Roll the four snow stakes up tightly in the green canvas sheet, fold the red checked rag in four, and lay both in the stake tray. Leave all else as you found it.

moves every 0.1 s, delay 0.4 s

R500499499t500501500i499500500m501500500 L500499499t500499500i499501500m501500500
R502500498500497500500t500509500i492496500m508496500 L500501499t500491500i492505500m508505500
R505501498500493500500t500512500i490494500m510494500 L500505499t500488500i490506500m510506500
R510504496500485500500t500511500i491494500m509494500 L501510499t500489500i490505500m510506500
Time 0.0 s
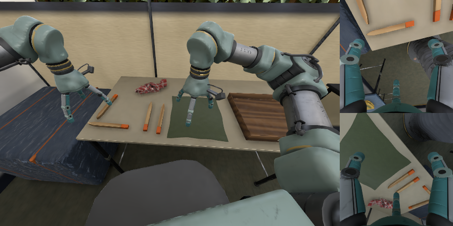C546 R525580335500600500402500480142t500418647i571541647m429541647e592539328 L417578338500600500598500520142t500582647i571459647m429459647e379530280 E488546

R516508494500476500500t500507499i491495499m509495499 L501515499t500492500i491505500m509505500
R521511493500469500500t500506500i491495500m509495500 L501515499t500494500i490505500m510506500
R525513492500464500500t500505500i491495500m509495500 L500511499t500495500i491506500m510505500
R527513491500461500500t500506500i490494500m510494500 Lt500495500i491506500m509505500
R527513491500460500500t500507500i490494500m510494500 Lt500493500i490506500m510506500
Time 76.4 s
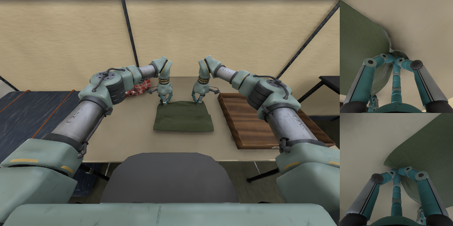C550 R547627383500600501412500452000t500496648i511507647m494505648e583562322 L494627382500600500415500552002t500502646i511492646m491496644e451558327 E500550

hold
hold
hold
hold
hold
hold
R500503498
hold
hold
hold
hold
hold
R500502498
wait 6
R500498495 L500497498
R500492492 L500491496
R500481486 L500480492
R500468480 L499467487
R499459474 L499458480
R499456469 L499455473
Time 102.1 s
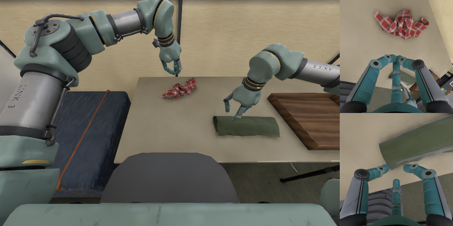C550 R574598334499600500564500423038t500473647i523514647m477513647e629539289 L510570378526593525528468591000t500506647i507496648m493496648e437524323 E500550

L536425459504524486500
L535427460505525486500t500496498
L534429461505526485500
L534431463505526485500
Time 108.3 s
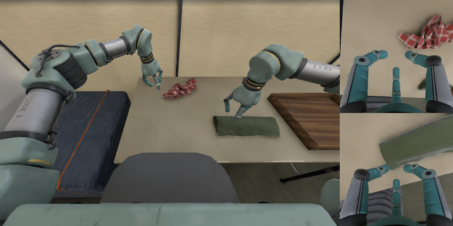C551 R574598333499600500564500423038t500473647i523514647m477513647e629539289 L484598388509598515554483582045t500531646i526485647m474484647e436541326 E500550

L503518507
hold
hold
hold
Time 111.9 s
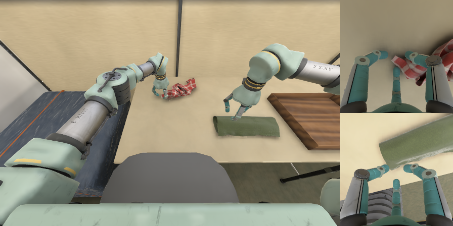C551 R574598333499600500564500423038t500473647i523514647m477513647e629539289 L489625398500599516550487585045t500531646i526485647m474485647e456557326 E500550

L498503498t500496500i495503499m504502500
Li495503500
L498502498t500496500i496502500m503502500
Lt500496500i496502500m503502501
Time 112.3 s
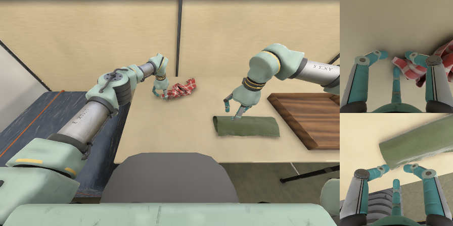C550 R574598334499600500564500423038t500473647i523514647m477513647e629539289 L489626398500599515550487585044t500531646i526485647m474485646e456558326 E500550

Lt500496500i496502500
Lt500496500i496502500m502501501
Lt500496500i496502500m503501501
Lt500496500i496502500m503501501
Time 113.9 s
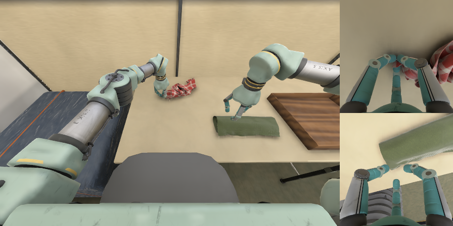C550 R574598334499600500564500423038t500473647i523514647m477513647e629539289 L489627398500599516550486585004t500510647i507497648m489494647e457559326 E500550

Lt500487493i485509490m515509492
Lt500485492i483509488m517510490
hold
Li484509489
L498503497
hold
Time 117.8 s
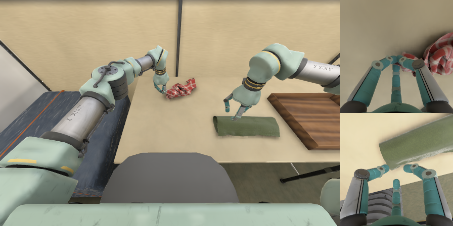C551 R574598333499600500564500423038t500473647i523514647m477513647e629539289 L489618398500599515550487585000t500507647i504497648m490494647e455553326 E500550

L533426463501508489500
L534423461500509488500
L535422460500509488500
L535422460500509488500
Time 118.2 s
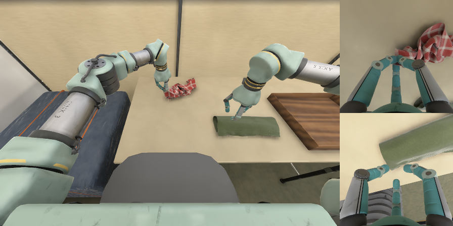C551 R574598333499600500564500423038t500473647i523514647m477513647e629539289 L495605391507598516553482583000t500507647i504497648m490494647e446545327 E500550

L535422461501509487500
L535422461501509487500
L535422461501510487500
L535422461501510487500
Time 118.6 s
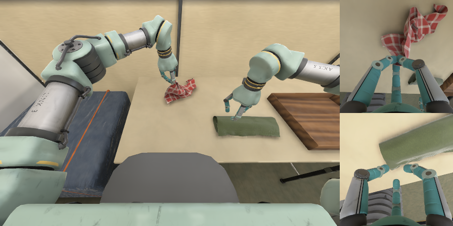C550 R574598333499600500564500423038t500473647i523514647m477513647e629539289 L506582381520597516558475577000t500507647i504498648m490494647e441533325 E500550

L535423461501510487500
L535423461501511486500e514475492
L535424461501512485500
L534424462501513484500
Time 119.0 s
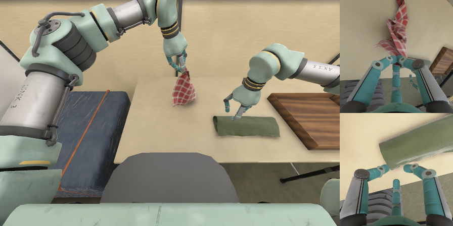C550 R574598334499600500564500423038t500473647i523514647m477513647e629539289 L516562371532593515561468572000t500507647i504498648m490494647e440525323 E500550

L534424462501513483500
L534424463501514482500
L533426463501514482500
L527435467501512483500
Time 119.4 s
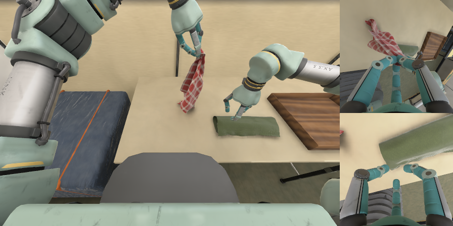C550 R574598334499600500564500423038t500473647i523514647m477513647e629539289 L528537358548587510564457564000t500507647i504498647m490494647e444515320 E500550

L518449472501510486500
L497473481501507490500
L477497488
L459516494
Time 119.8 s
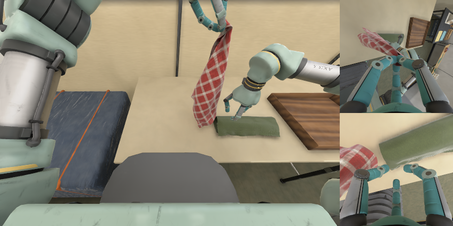C550 R574598334499600500564500423038t500473647i523514647m477513647e629539289 L539515348564577503563445554000t500507647i504498647m490494647e450508317 E500550

L448527497
L444532498
L442534498
L442535497
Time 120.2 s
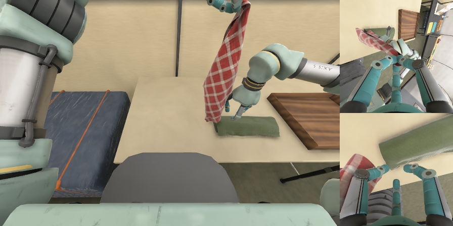C550 R574598334499600500564500423038t500473647i523514647m477513647e628539289 L538509344570572500562439550000t500507647i504498647m490494647e447507316 E500550

L442535497
L442535498e448537495
L442535498
L442536498
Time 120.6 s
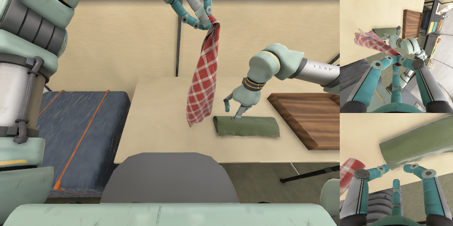C550 R574598334499600500564500423038t500473647i523514647m477513647e629539289 L522519343571571500561439550000t500507647i504498647m490494647e431516319 E500550

L443537498
L446539498
L448542498
L451544498
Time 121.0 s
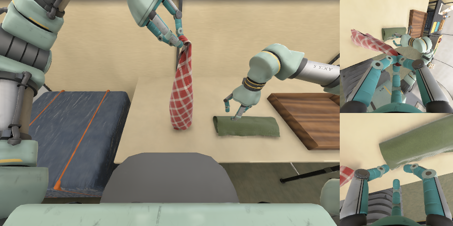C550 R574598334499600500564500423038t500473647i523514647m477513647e629539289 L504531343571571500561439550000t500507647i504498647m490494647e411529317 E500550

L452546498
L453547498
L454547498
L455546498
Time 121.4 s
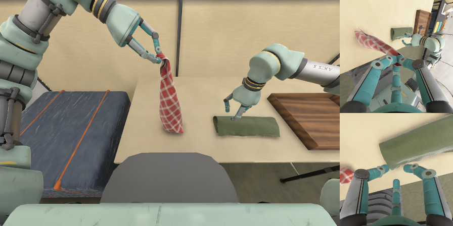C550 R574598334499600500564500423038t500473647i523514647m477513647e629539289 L490541343571571500561439550000t500507647i504498647m490494647e400537313 E500550

L457544499
L463537499
L472528499
L483517499
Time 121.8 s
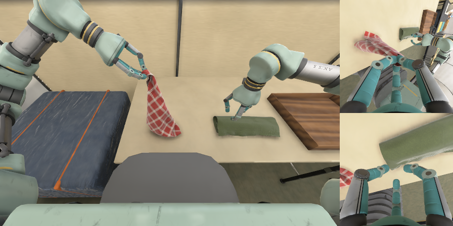C550 R574598334499600500564500423038t500473647i523514647m477513647e629539289 L474557343571571500561439550000t500507647i504498647m490494647e386549303 E500550

hold
hold
hold
hold
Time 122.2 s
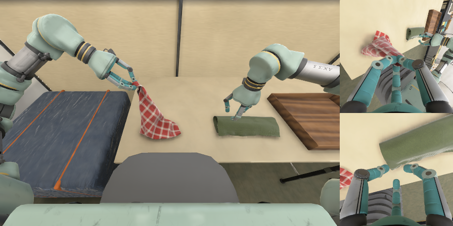C550 R575598334499600500564500423038t500473647i523514647m477513647e629539289 L465566343571571500561439550000t500507647i504498647m490494647e380553297 E500550

hold
hold
hold
L501498500
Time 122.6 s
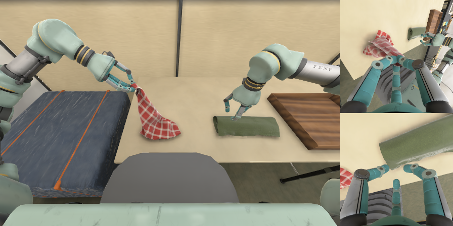C550 R574598334499600500564500423038t500473647i523514647m477513647e629539289 L464568343570571500562439550000t500507647i504498647m490494647e379555296 E500550

hold
hold
hold
hold
hold
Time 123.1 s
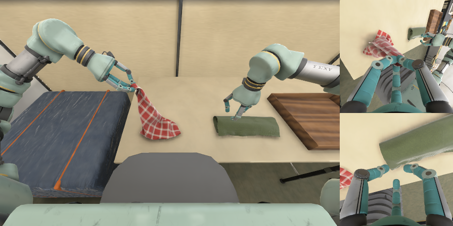C550 R574598334500600500564500423038t500473647i523514647m477513647e629539289 L464568343570571500561439550000t500507647i504498647m490494647e379554296 E500550

R496499500500496500500t500498500i502501500m498501500 L499498495501501500500
R491499502500492500500 L497497489502502500500
R482499505500483500500 L493494480504504500500
R474499507500475500500 L490492471506505500500
R468500509500469500500 L487490465507507500500
R465500510501466500500 L486490461508508500500
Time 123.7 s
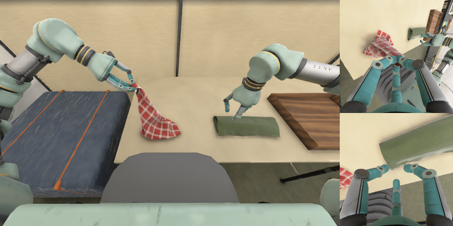C550 R574598334499600500565500424040t500472647i524514647m476514647e629539289 L464568343570571500562439550000t500507647i504498647m490494647e379554296 E500550

R464500511501464500500 L486489460508509500500
R463500511501463500500 L486490459508509500500
R463500511500463500500 L487490461508508500500
R463500511500463500500 L488491464507507500500
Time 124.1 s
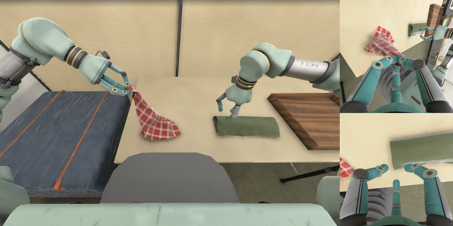C550 R567599336500600500582500442042t500471647i525515647m475514647e625538294 L461566335570571500564436543000t500507647i504498647m490494647e375554292 E500550

R463500511500463500500 L491492472505506500500
R463500511500463500500 L494494480503504500500
R463500511500463500500
R463500512500463500500
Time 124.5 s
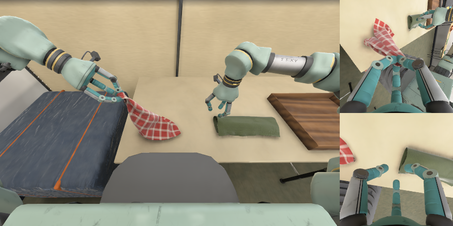C550 R556599340500600500597500476042t500471647i525515647m475514647e617536302 L457563324570571500567433532000t500507647i504497648m490494647e370553283 E500550

R462500512500462501500
R462500511501461501500
R461501510501461501500
R460502508501462500500
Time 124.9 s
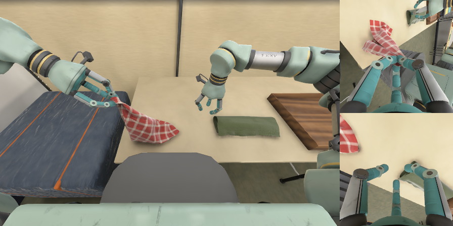C550 R544599344500600499598500519042t500471647i525515647m475514647e606534311 L455562318570571500569432527000t500507647i504497648m490494647e366552278 E500550

R459504506500463500500
R458506504500463500500
R458507503500463500500
R458507502500463501500
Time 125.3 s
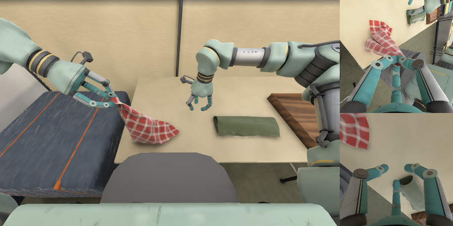C550 R534600347500600500586500551042t500471647i525515647m475514647e598533315 L455562318570571500569432527000t500507647i504497648m490494647e366552278 E500550

R458507502500463501500
R458507502500464501500
R459507502500464500500
R461507502501466500500
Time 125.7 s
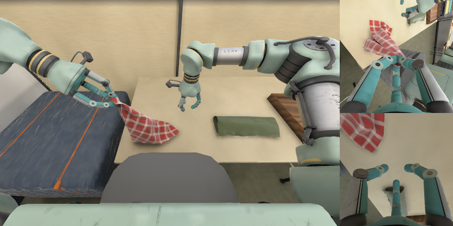C550 R521602349500600500561500579042t500471647i525515647m475514647e586532320 L455562318570571500569432527000t500507647i504497648m490494647e367552278 E500550

R467506501501471500500
R475504501501478501500
R485502500
R493500500500493500500
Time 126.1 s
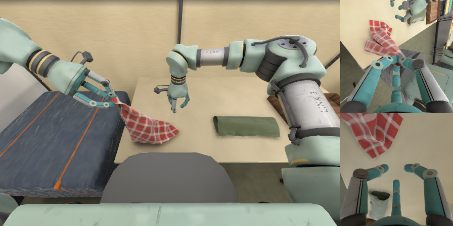C550 R509604350500600499527501596042t500471647i525515647m475514647e575533323 L455562318570571500569432527000t500507647i504497648m490494647e367552278 E500550

R498499499
R500499499500499500500
hold
hold
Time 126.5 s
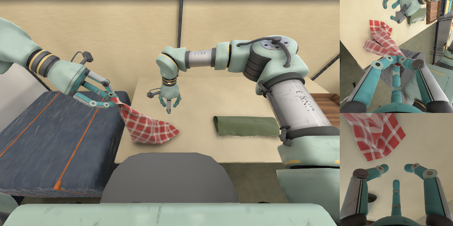C550 R501606350500600500505500600042t500471647i525515647m475514647e566533325 L456562318570571500569432527000t500507647i504497648m490494647e367552278 E500550

hold
hold
R502499499
R503499499 L502499499
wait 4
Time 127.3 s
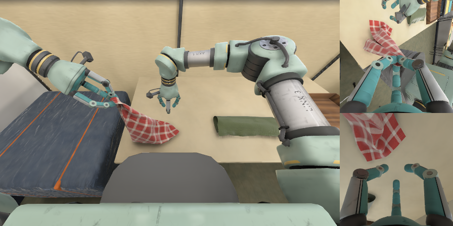C550 R501606350500600500504500600042t500471647i525515647m475514647e565533325 L456562318570571500569432527000t500507647i504497648m490494647e367552278 E500550

L501498498
hold
R500499498t500499500i501500500m499501500
R495501496500498500500
R488504494500495500500
R476510490500490500500
R466515487500486500500
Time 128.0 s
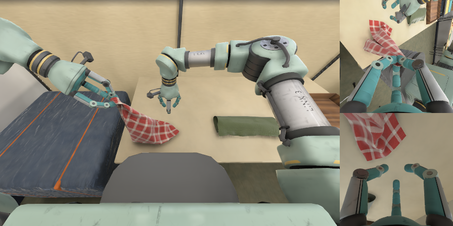C550 R501606350500600500504500600042t500471647i525515647m475515647e566533325 L456562318570571500569432527000t500507647i504497648m490494647e367552278 E500550

R461520484500485500500
R462522483500486500500
R470520485500490500500
R479516488
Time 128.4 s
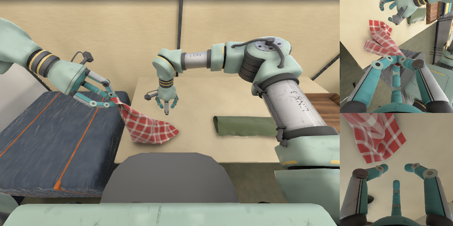C550 R497608349500600500498500600044t500470647i526515647m474515647e563534325 L456562318570571500569432527000t500507647i504497648m490494647e367552278 E500550

R488510493500497501500
hold
R499501498
hold
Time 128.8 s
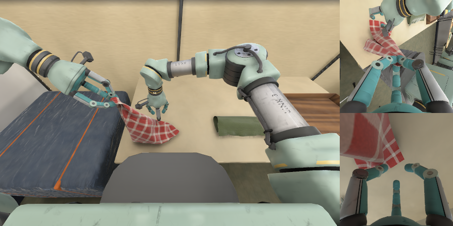C550 R486614345501600499485501599044t500470647i526515647m474515647e553538326 L456562318570571500568432527000t500507647i504497648m490494647e367552278 E500550

hold
hold
hold
hold
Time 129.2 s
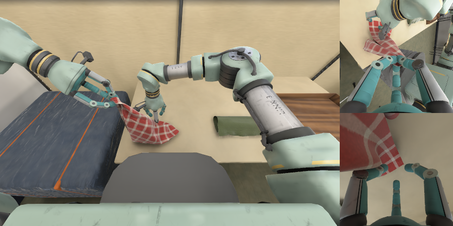C550 R484616344500600499483501599044t500470647i526515647m474515647e550540326 L456562318570571500569432527000t500507647i504497648m490494647e367552278 E500550

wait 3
R501501499
R501505499
R500511498
R500516498
R500520498
R500521498
R500518498
